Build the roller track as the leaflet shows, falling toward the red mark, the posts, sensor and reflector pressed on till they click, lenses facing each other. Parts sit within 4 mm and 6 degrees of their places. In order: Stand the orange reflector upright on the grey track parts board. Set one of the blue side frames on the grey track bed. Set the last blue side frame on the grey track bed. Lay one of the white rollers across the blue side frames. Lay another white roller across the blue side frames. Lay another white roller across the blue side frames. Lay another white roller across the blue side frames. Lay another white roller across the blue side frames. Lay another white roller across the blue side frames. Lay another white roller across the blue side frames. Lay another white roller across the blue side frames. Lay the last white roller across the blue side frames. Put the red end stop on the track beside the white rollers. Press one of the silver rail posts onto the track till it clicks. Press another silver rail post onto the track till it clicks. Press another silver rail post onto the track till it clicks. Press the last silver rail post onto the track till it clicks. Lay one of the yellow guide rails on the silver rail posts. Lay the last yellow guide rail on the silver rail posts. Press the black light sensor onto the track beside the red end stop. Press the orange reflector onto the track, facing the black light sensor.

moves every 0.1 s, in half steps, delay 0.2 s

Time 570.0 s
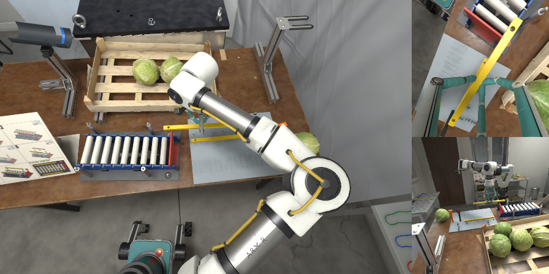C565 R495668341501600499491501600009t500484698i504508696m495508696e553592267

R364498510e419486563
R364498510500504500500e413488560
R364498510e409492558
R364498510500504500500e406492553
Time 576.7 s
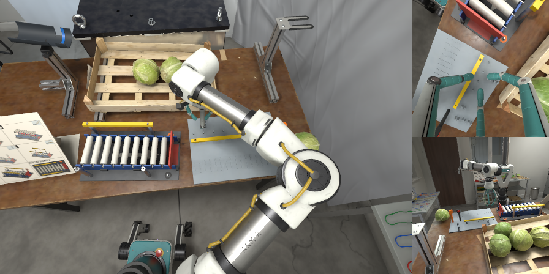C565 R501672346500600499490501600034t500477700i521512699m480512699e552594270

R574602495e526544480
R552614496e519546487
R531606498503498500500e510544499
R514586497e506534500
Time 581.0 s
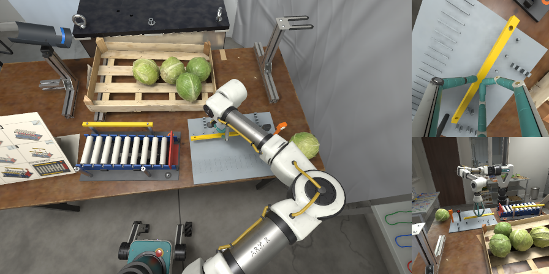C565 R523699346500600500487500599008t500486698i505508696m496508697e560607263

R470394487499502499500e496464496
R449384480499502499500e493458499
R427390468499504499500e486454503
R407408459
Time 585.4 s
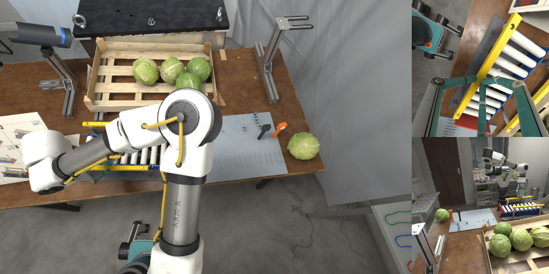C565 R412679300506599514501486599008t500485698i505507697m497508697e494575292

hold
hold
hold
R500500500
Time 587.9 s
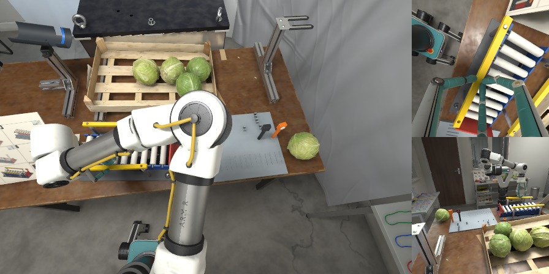C565 R412678300500600510505490599008t500485699i505507697m497508696e499576292

Rt500519494
hold
hold
R499510499
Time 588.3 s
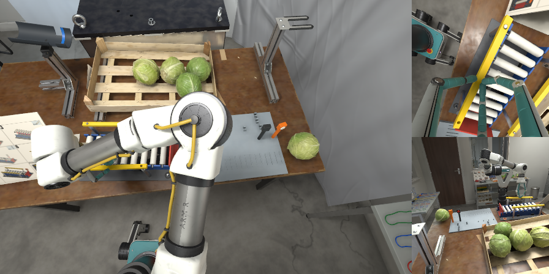C565 R412679300500599510505490599008t500485698i505507696m497508695e499577292

R499500499
R499490499
R499480499
R499480499
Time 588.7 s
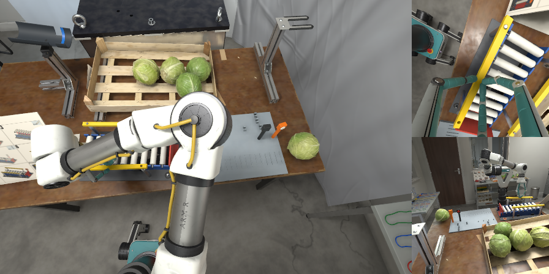C565 R412678300500600510505490599008t500486698i505507696m497508696e499577292

hold
hold
hold
R503498494507504507500
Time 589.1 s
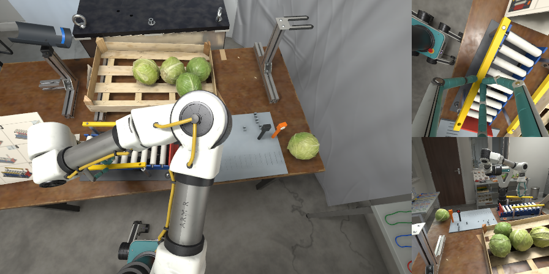C565 R412676300500600510505490599009t500486698i506508697m498508696e499576292

R506498492513506513500
R506500492513506513500
hold
R503502497
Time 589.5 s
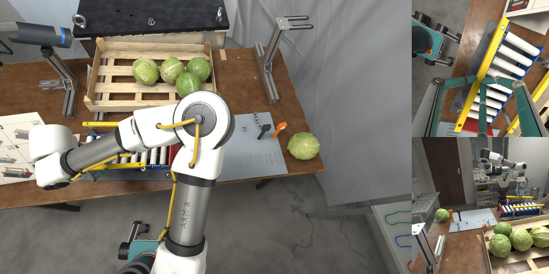C565 R412676300497599513507488599009t500486698i506508697m498509696e502575291

R500504497
R500504497
R500506497m511485493
R500510497e496502501
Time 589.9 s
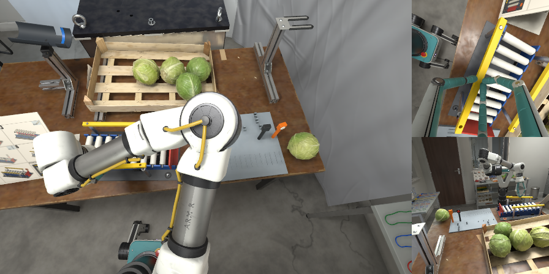C565 R413677300494599516509485598009t500486698i506507697m498509696e504575291

R500516497
R500518497
R500522497
R499522499
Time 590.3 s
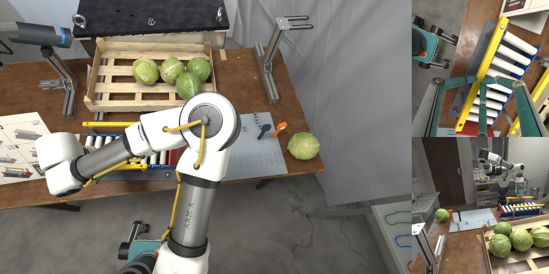C565 R413678300494599516509484598009t500486698i506508697m498509696e503575291

R499522499
hold
hold
R500510500
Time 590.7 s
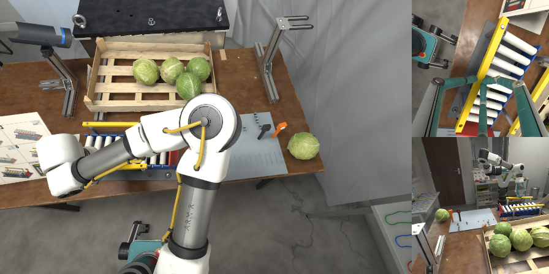C565 R413679300494598517509484598009t500487698i506508697m498509696e503576291

R500498497
R499488499
R500480497
R500480497
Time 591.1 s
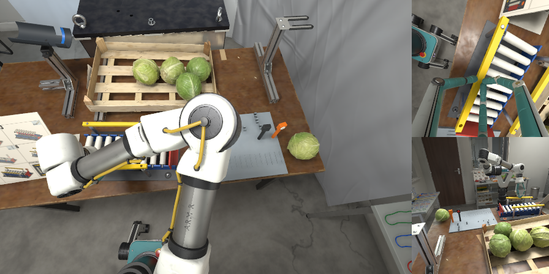C565 R413678300494599516509484598009t500487698i506508697m498509696e503576291

hold
hold
Rm511486493
hold
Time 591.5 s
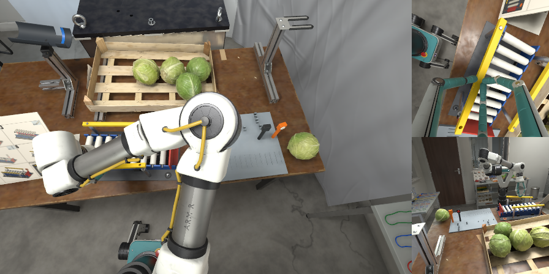C565 R412676300494599516509485598009t500486698i506508697m498509696e503575290

hold
hold
R500498497503500500500
R501498496504500501500
R501500496506500503500
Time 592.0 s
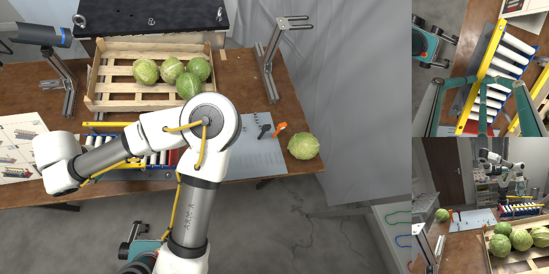C565 R413676300494599516509485598009t500486698i506508697m498509696e504575290

R501500496506500503500
R501500496506500503500
R501500496507500501500
R500502494507502501500
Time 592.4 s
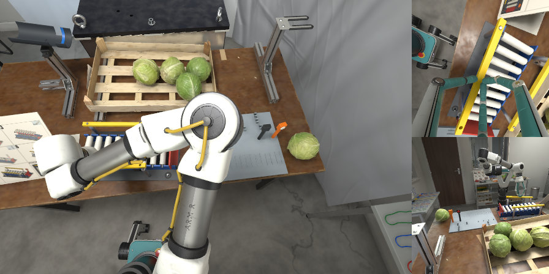C565 R413677300493598519509482598009t500486698i506508697m498509696e504574290

R500502494
R500502494506500503500
R501500496506500503500
R501500496506500503500
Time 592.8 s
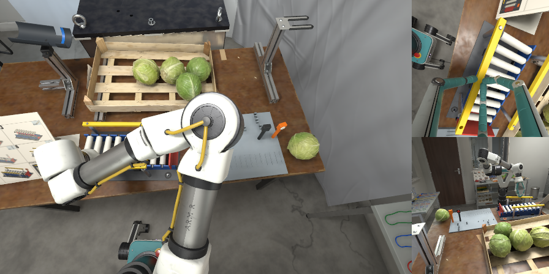C565 R413677299492597522510479597009t500486698i506508697m498509696e504574290

hold
hold
R500498497
hold
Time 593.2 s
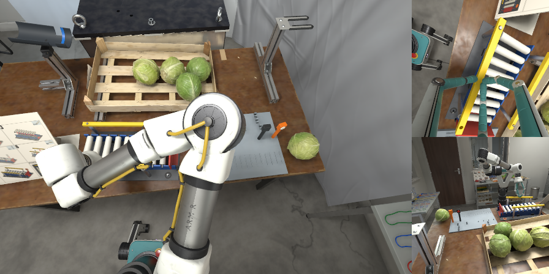C565 R413677299490596525511476597009t500486698i506508697m498509696e505575290

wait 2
R500500497
R500500497501502501500
R500502497500502503500
hold
R501502496500500503500
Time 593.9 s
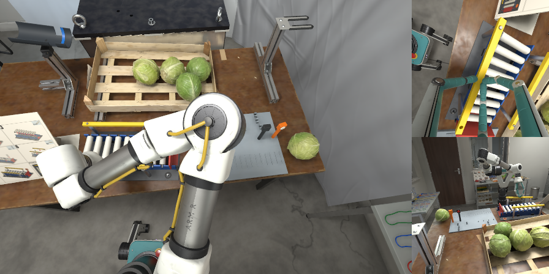C565 R413678299490596525511476596009t500486698i506508697m498509696e505575290

hold
R501502496500500503500
hold
R500502497500500503500
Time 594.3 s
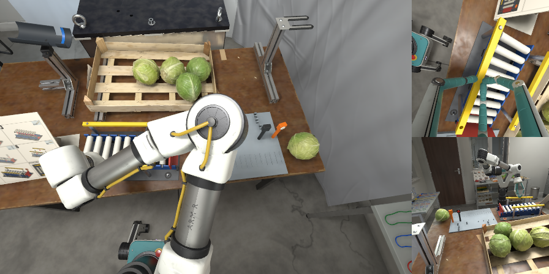C565 R413678299488596525512476596009t500486698i506508697m498509696e506576290

R500502497
R501502499
hold
hold
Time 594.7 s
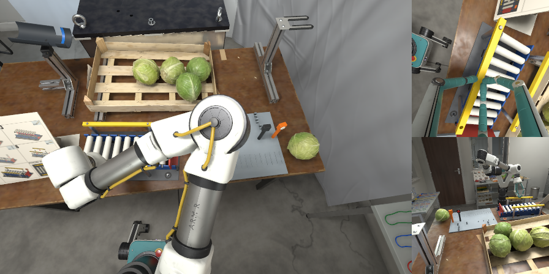C565 R413679299487596525512476596009t500487698i506508697m498509696e508576290

hold
R500500497500500503500
R501504499e510504499
R501504499500500503500t500517494m512485492
R501504499500500503500
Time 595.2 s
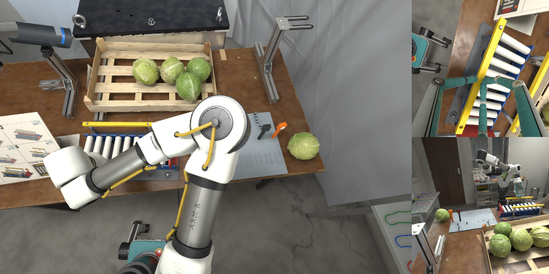C565 R413679299486596525512477596009t500486698i506508697m498509696e508577290

R500504497
R500504497500500503500
hold
hold
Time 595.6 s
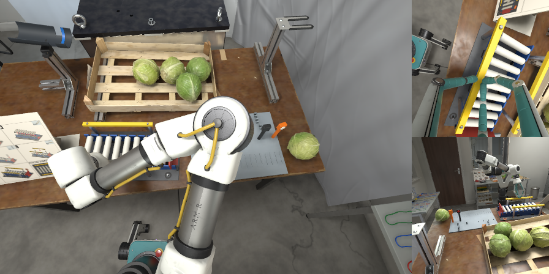C565 R413680299484596525513477596009t500486698i506508697m498509696e510578290

hold
Rt500513496i488491494m509489494
Rt500504498i496497498m503496498
Rt500499500i501500500m499500500
Rt500499500i501501500m499500500
Rt500498500i501501500m498501500
Rt500498500i501501500m497501501
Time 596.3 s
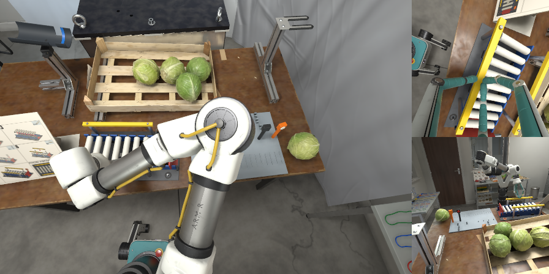C565 R413680299484595525513477596011t500485698i508508698m498510696e510578290

Rt500494500i505503500m491503501
Rt500493501i509503501m483503503
Ri509502501m481503503
Ri506501501m483500503
R499496499m488499502
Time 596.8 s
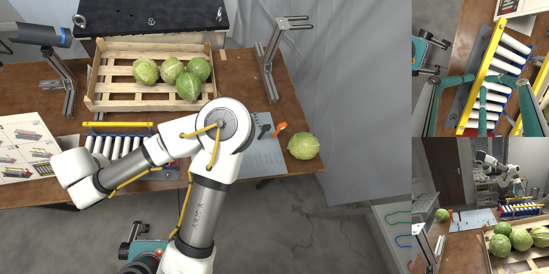C565 R413681299484595525513477596031t500477699i517511698m482514699e510578290

R499478499i502500501m493498501
R503458500t500495501i505502501m494500500
R525442506499500499500t500494500i506503500m495501499
R555440516t500495500m501501499
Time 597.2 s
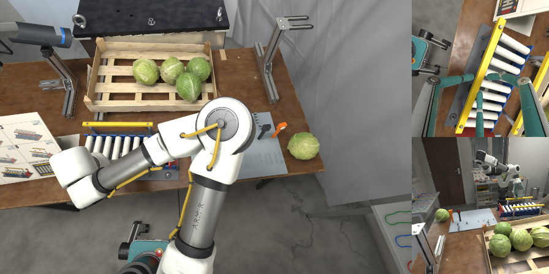C565 R413679299484595525513477596040t500477699i520512699m471514701e510578290

R590452527496498496500i502501500m505500500e601486446
R611466534494498497500m506500500
R623480537493498496500
R627490538493498496500
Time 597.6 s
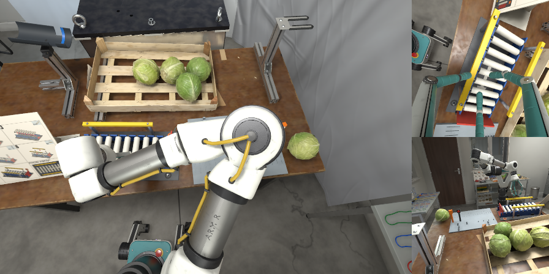C565 R424670302485596524512478597047t500471699i526515699m472515700e520574284

R628494540494500494500e605532433
R628496540494500494500e596534432
R630496538494500494500e586534430
R630498538493498493500
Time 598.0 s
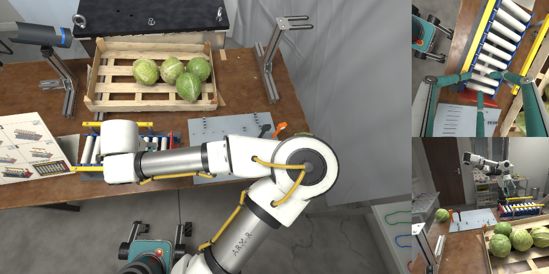C565 R449668310486597519511482598046t500471699i526515700m474515700e545579270

R630498538493498493500
R627498538494498494500
R628496540494500494500e554536441
R628498540494500494500e547534445
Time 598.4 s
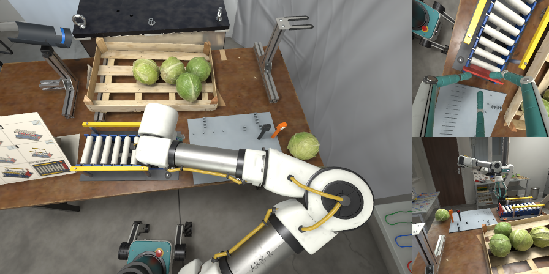C565 R469668316488598516509485599046t500471699i526515700m474515700e555584261

R630498538494498494500e540532450
R628496540494498494500e533528457
R628496540494498494500
R628496540494500491500
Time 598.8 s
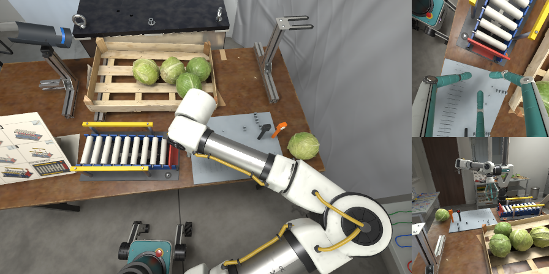C565 R491668323490599512508489599046t500471699i526515700m474515700e564591251

R630498538494500491500
R630498538496500493500
R628496540494498494500e509514489
R628496540494498494500e501504499
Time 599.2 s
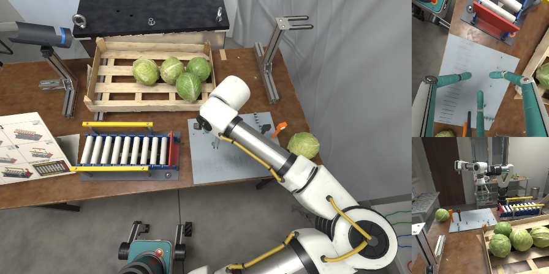C565 R517668330494599508507492599046t500471699i526515700m474515700e568596245

R628496540494498494500
R627498538496498493500
R628500537496500493500
R628502537496500493500e488504531
